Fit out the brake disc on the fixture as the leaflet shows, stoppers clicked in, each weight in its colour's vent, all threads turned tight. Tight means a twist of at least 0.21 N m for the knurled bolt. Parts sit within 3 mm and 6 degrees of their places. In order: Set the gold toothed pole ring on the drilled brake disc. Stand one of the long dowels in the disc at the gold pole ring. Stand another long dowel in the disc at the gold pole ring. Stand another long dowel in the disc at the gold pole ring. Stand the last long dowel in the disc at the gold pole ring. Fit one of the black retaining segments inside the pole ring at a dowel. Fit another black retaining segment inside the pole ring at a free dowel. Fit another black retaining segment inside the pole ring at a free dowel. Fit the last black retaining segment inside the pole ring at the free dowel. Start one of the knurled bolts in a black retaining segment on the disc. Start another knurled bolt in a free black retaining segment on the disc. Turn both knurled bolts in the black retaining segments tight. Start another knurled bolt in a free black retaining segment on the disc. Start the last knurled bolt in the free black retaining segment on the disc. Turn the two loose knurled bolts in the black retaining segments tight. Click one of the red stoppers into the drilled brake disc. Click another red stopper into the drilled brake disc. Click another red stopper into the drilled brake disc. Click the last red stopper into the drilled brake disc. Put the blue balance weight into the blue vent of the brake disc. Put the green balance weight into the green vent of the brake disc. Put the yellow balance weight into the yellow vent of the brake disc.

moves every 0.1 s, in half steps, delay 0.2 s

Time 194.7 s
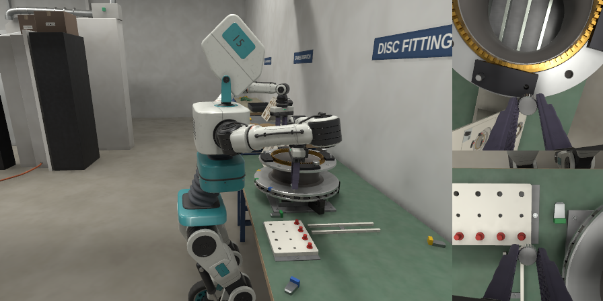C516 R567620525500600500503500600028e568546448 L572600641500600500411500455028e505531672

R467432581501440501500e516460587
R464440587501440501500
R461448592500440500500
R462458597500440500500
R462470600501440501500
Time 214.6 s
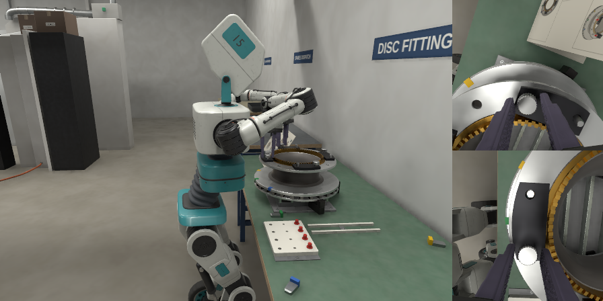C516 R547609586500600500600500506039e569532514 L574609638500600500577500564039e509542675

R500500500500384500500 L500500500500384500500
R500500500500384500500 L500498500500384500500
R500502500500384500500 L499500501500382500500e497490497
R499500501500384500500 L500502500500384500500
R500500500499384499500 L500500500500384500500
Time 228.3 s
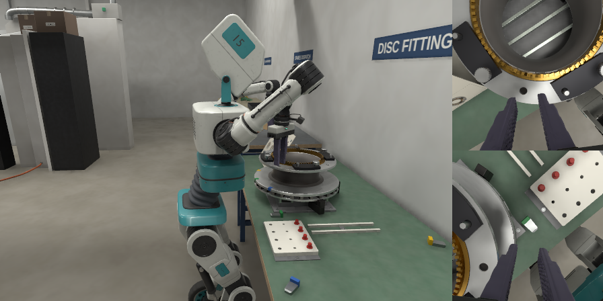C516 R556607539500600501428501431032e559511469 L556593624501600500464500407032e504540676

R529562406497496500500
R533562410e496558415
R533564413500498500500e498592405
R533564413499496499500e490614399
R535566412e473612407
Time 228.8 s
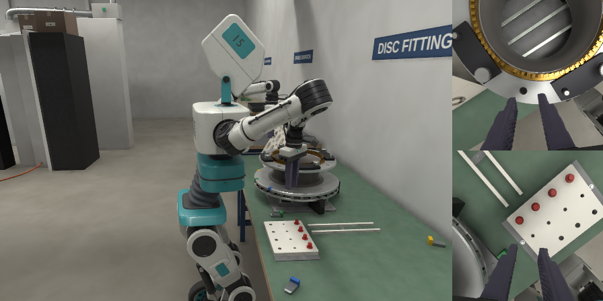C516 R565625514499600501429500429032e558529444 L556593624500600500464500407032e504540676

R533566410499498499500e454598420
R529566409499498499500e442582431
R522564410499496499500e439566445
R516558416e439546453
R510548430499498499500e448536466
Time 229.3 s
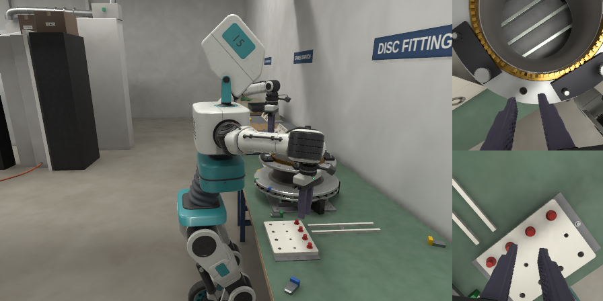C516 R572641491499600501431500427032e548551425 L556593624500600500464500407032e504540676

R505534451499498499500e464526479
R502520470
hold
R501500499
hold
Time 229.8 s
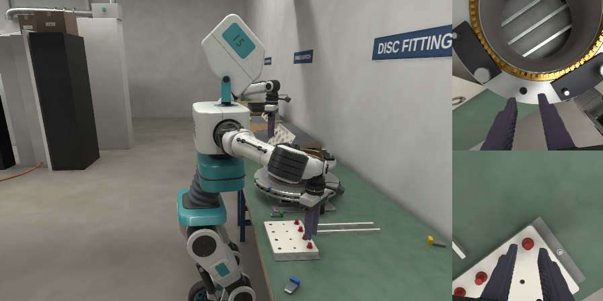C516 R574651477500600501433501426032e536560416 L556593624500600500464500407032e504540676

hold
R500522500
R500544500
R500548500 L500500500
R500540500
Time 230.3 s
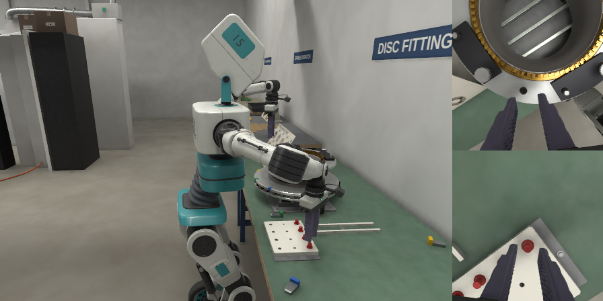C516 R574655477500600500433500426032e536560417 L556593624500600500464500407032e504539676

R499524501
hold
R500500500
R500498500500500500468
hold
R500500500
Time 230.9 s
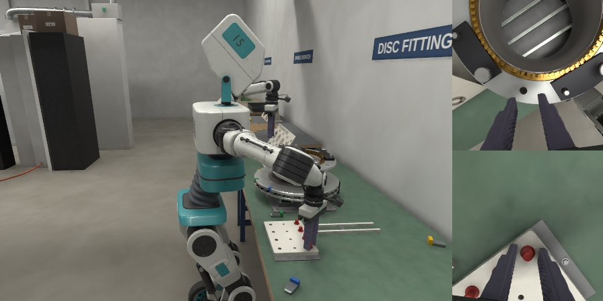C516 R574662477500600500433500426032e539562418 L556593624500600500464500407032e504539676

hold
hold
hold
R500474500
R500448503500498500500
R494432520500494500500
